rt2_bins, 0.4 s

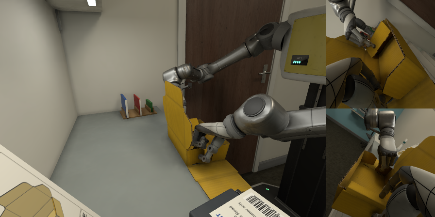R 621 -145 54, 5 20 -98, 23 95 21, 18, tips 15 30 134, 16 82 135, 7 47 76, -11 44 68. L 653 56 27, 43 -7 -90, -13 98 -14, 0, tips 19 -45 122, 20 -58 124, 7 -49 68, -11 -47 60. Base. Camera 892 441 343, -30 -90 -32, -95 32 -2

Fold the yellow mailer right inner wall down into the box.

0 128 127 125 103 134 128 203 128 127 128 128 127 128 127 128 132 128 127 131 128 128 128 128 128 128 255 128 128 128 128 128 128 128 128 128 128 128 128 128 128 128
